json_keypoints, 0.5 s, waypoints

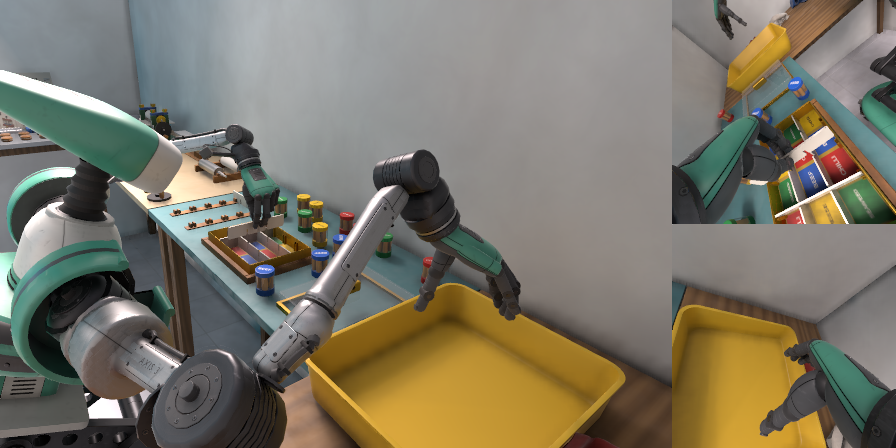R 550 -471 189, 0 0 -100, 87 -50 0, 96, tips 15 -12 123, 21 106 124, 4 106 125, -13 107 122, -28 104 102. L 523 158 86, 1 1 -100, -7 100 1, 0, tips 15 -40 125, 24 -54 125, 7 -54 126, -10 -42 56, -22 -42 51. Base. Camera 81 -819 541, 53 75 -39, 83 -56 4
{"right": {"points": [550.2, -471.0, 309.1, 500.1, -442.4, 189.0, 600.9, -499.8, 189.2], "thumb": [15.0, -12.0, 123.1], "index": [21.1, 105.7, 124.2], "middle": [4.0, 106.3, 125.3], "ring": [-12.5, 106.7, 121.6], "little": [-28.1, 104.4, 102.2]}, "left": {"points": [522.1, 156.9, 206.5, 522.1, 168.0, 86.6, 523.6, 148.0, 86.4], "thumb": [15.3, -40.4, 124.6], "index": [24.1, -54.3, 125.3], "middle": [6.7, -53.5, 125.6], "ring": [-9.7, -42.3, 56.1], "little": [-21.8, -41.8, 51.2]}, "base": [0.0, 0.0, 0.000]}

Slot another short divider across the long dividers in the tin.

{"right": {"points": [550.0, -470.9, 309.3, 499.9, -442.2, 189.2, 600.7, -499.7, 189.4]}, "left": {"points": [523.2, 153.8, 196.0, 523.3, 165.1, 76.1, 524.8, 144.7, 75.9], "thumb": [16.1, -52.5, 120.6], "index": [22.8, -49.4, 123.3], "middle": [5.7, -47.4, 122.5], "ring": [-9.8, -42.5, 55.7], "little": [-21.1, -41.0, 52.0]}}
